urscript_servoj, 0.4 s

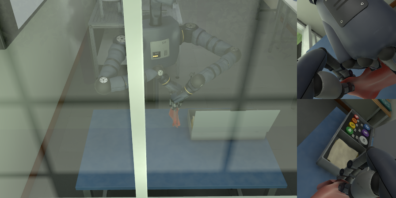R joints 75 38 -90 134 56 -59 33, 348 4 199, 0 0 -100, 37 93 0, 0, tips 14 36 125, 25 49 125, 7 51 125, -10 43 56, -22 42 51. L joints 85 25 -95 97 112 -57 -49, 437 -31 200, 0 0 -100, 37 93 0, 0, tips 14 -38 126, 25 -52 126, 7 -52 126, -10 -43 56, -22 -42 51. Torso joints 760. Base. Camera 1624 -646 1272, -75 28 -60, 36 93 -2
servoj([1.3112, 0.6550, -1.5695, 2.3310, 0.9819, -1.0344, 0.5686]) # right
rq_move(255) # right
set_thumb([0.014, 0.036, 0.125]) # right
set_index([0.025, 0.049, 0.125]) # right
set_middle([0.007, 0.051, 0.125]) # right
set_ring([-0.010, 0.043, 0.056]) # right
set_little([-0.022, 0.042, 0.051]) # right
servoj([1.4797, 0.4354, -1.6507, 1.6852, 1.9500, -0.9954, -0.8614]) # left
rq_move(255) # left
set_thumb([0.014, -0.038, 0.126]) # left
set_index([0.025, -0.052, 0.126]) # left
set_middle([0.007, -0.052, 0.126]) # left
set_ring([-0.010, -0.043, 0.056]) # left
set_little([-0.022, -0.042, 0.051]) # left
set_torso([0.760])
set_base([0.000, 0.000, 0.0000])

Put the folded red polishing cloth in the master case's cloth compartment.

servoj([1.3077, 0.6625, -1.5675, 2.3333, 0.9833, -1.0309, 0.5742]) # right
set_thumb([0.018, 0.068, 0.111]) # right
set_index([0.020, 0.037, 0.119]) # right
set_middle([0.005, 0.037, 0.118]) # right
set_ring([-0.010, 0.044, 0.055]) # right
set_little([-0.021, 0.041, 0.051]) # right
servoj([1.4798, 0.4312, -1.6513, 1.6839, 1.9478, -0.9946, -0.8587]) # left
set_thumb([0.019, -0.072, 0.110]) # left
set_index([0.019, -0.034, 0.119]) # left
set_middle([0.004, -0.037, 0.118]) # left
set_ring([-0.011, -0.042, 0.056]) # left
set_little([-0.021, -0.041, 0.051]) # left
set_base([0.000, 0.000, 0.0356])
